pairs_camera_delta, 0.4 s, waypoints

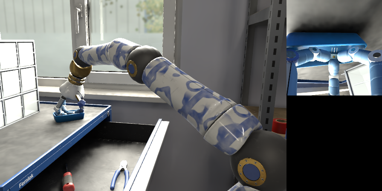R -305 71 980, -41 82 41, -91 -33 -24, 8, tips 0 -16 133, 12 8 133, -6 3 131. Camera 440, 1 -98 -21

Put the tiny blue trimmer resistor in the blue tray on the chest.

position x=+0 y=+1 z=+0 rotation rx=-0.1 ry=+0.0 rz=+0.0 grip=-2 thumb thumb_x=+0 thumb_y=+1 thumb_z=+0 index index_x=-1 index_y=+0 index_z=+0 middle middle_x=+0 middle_y=+0 middle_z=+0
